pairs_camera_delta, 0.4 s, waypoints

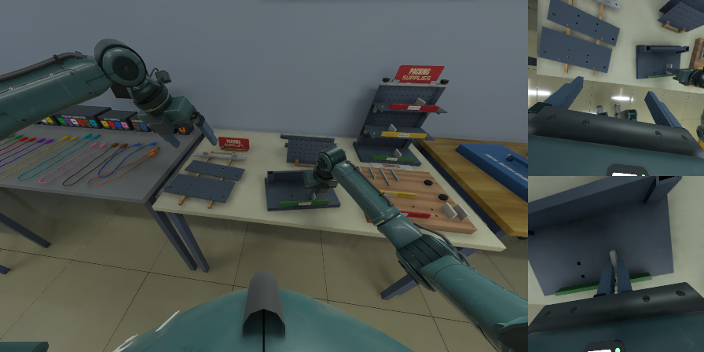R 190 64 686, -2 54 84, 100 -4 5, 6. L -189 -93 477, 25 47 85, 96 -1 -28, 110. Base. Head 0 42. Camera 529, 0 -74 -67

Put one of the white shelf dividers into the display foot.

R: position x=+0 y=+18 z=+15 grip=-6
